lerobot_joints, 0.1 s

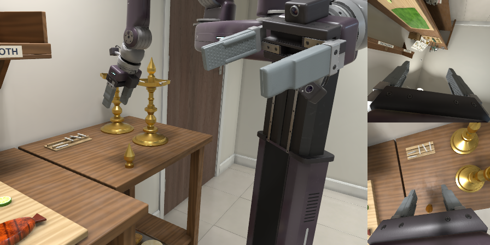R joints -6 16 74 88 -119 25 -2, 364 -238 194, 27 -34 -90, -80 -61 -1, 62. L joints 84 26 43 122 -73 -75 -3, 294 429 376, 94 13 -31, -18 98 -13, 94. Torso joints 926. Base. Camera 447 713 403, -31 -91 -28, -95 30 5
{"right_j1.pos": -5.9, "right_j2.pos": 16.2, "right_j3.pos": 74.4, "right_j4.pos": 87.7, "right_j5.pos": -119.2, "right_j6.pos": 24.5, "right_j7.pos": -2.4, "right_grip.pos": 66, "left_j1.pos": 83.9, "left_j2.pos": 25.5, "left_j3.pos": 43.3, "left_j4.pos": 122.2, "left_j5.pos": -72.8, "left_j6.pos": -75.0, "left_j7.pos": -3.5, "left_grip.pos": 100, "t1.pos": 926.5, "forward.pos": 0.0, "left.pos": 0.0, "turn_left.pos": 0.0}

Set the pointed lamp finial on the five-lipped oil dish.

{"right_j1.pos": -16.6, "right_j2.pos": 17.9, "right_j3.pos": 80.7, "right_j4.pos": 82.5, "right_j5.pos": -121.2, "right_j6.pos": 26.0, "right_j7.pos": 4.2, "right_grip.pos": 66, "left_j1.pos": 83.9, "left_j2.pos": 25.6, "left_j3.pos": 43.3, "left_j4.pos": 122.1, "left_j5.pos": -72.9, "left_j6.pos": -75.0, "left_j7.pos": -3.4, "left_grip.pos": 100, "t1.pos": 926.5, "forward.pos": -0.1, "left.pos": -0.1, "turn_left.pos": 0.0}
